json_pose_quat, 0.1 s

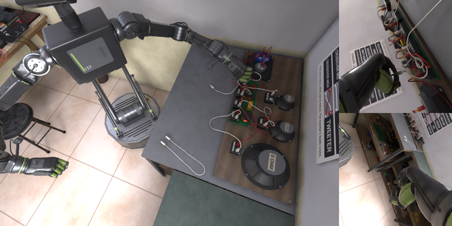R 446 -362 59, 21 -6 -98, 24 97 0, 11, tips 18 28 107, 18 65 107, 7 44 74, -10 40 66, -22 39 59. L 496 649 112, 41 82 -40, -89 45 1, 1, tips 18 -34 107, 19 -55 108, 7 -45 63, -10 -43 57, -22 -42 52. Base. Camera 823 75 807, -45 15 -88, 48 87 -9
{"right": {"position": [0.446, -0.362, 0.059], "rotation": [0.108, 0.122, 0.987, -0.015], "gripper": 0.011, "thumb": [0.018, 0.028, 0.107], "index": [0.018, 0.065, 0.107], "middle": [0.007, 0.044, 0.074], "ring": [-0.010, 0.040, 0.066], "little": [-0.022, 0.039, 0.059]}, "left": {"position": [0.496, 0.649, 0.112], "rotation": [0.463, -0.437, 0.714, 0.292], "gripper": 0.001, "thumb": [0.018, -0.034, 0.107], "index": [0.019, -0.055, 0.108], "middle": [0.007, -0.045, 0.063], "ring": [-0.010, -0.043, 0.057], "little": [-0.022, -0.042, 0.052]}, "base": [0.000, 0.000, 0.000]}

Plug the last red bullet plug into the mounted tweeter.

{"right": {"thumb": [0.017, 0.028, 0.107], "middle": [0.007, 0.044, 0.073], "little": [-0.021, 0.039, 0.059]}, "left": {"position": [0.484, 0.630, 0.113], "rotation": [0.431, -0.477, 0.722, 0.255], "gripper": 0.000, "thumb": [0.018, -0.035, 0.107], "index": [0.019, -0.054, 0.108], "ring": [-0.011, -0.042, 0.056], "little": [-0.021, -0.042, 0.052]}}
